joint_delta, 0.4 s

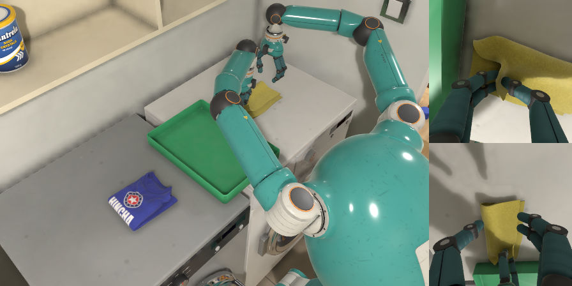R joints 137 65 -95 77 114 -90 -147, 601 -218 90, -1 5 -100, -100 -9 0, 57, tips 0 -38 145, 12 36 147, -12 37 146. L joints 136 23 -93 56 -68 89 -11, 576 -64 29, -1 4 -100, 33 -94 -5, 3, tips 0 9 143, 12 -11 145, -12 -10 145. Torso joints 337. Base. Camera -213 726 1003, 53 -44 -72, -65 -76 -1

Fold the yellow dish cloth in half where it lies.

R500500500500500500500501t500499500i500500500m500500500 L507483513435523548460497t500494498i500506498m500504499
